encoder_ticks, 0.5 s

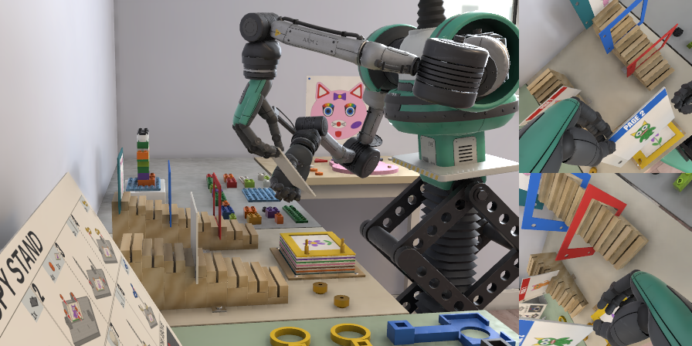R joints 12 26 -39 130 31 -61 134, 391 75 147, 16 98 -10, 50 -17 -85, 15, tips 15 32 125, 21 62 126, 4 61 126, -13 62 121, -27 64 109. L joints 88 58 -70 101 92 -99 38, 446 227 240, -60 -4 -80, -80 13 59, 0, tips 15 -41 125, 20 -55 125, 4 -52 125, -12 -50 121, -28 -51 109. Torso joints 245. Base. Camera 664 1334 391, -17 -97 -17, -99 17 1
2183,2340,1607,3525,2401,1353,3567,15,15,32,125,21,62,126,4,61,126,-13,62,121,-27,64,109,3044,2709,1256,3199,3094,924,2483,0,15,-41,125,20,-55,125,4,-52,125,-12,-50,121,-28,-51,109,245,0,0,2048

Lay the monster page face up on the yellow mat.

2191,2374,1618,3511,2446,1561,3437,14,15,32,125,21,62,126,4,62,126,-13,62,121,-27,64,109,3043,2709,1256,3199,3094,927,2482,0,16,-58,118,20,-45,122,5,-47,122,-12,-49,121,-28,-51,109,245,0,0,2048
